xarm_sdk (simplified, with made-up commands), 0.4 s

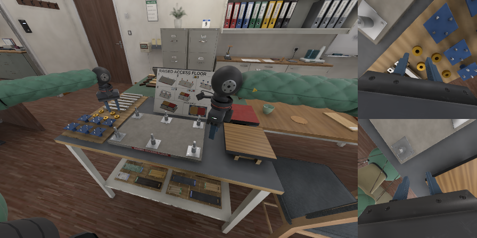R 523 -43 124, 0 0 -100, 95 -31 0, 42. L 687 556 54, 0 0 -100, -56 83 0, 42. Base. Camera 146 22 456, 78 17 -60, 21 -98 0
right.set_servo_cartesian([523.0, -42.5, 123.5, -179.8, -0.1, 71.9])
right.set_gripper_position(324)
left.set_servo_cartesian([686.7, 556.3, 53.6, 179.9, -0.2, -145.7])
left.set_gripper_position(323)
base.move(0.0, 0.0, 0.0)

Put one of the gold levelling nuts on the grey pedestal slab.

right.set_servo_cartesian([522.1, -43.3, 124.7, -179.8, -0.1, 71.9])
left.set_servo_cartesian([686.3, 556.1, 49.2, 179.9, -0.2, -145.7])
